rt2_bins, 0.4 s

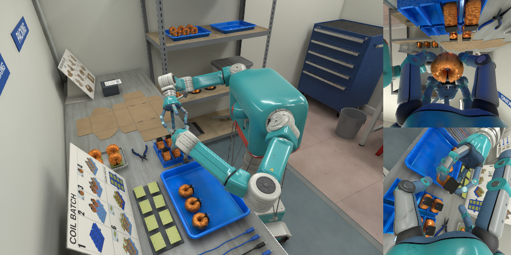R 462 85 1005, -8 79 -61, 100 10 0, 75, tips 0 -44 123, 97 0 108, 0 45 123, -96 0 109. L 456 138 971, 9 -86 -51, 66 43 -62, 56, tips 0 36 123, 36 0 123, 0 -34 122, -34 0 123. Base. Camera 510 957 1604, -11 -81 -58, -99 15 -2

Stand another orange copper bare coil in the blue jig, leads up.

0 128 136 121 128 128 128 102 128 128 128 128 128 128 128 128 128 128 128 128 128 128 128 128 128 128 172 128 128 128 128 128 128 128 128 128 128 128 128 128 128 128
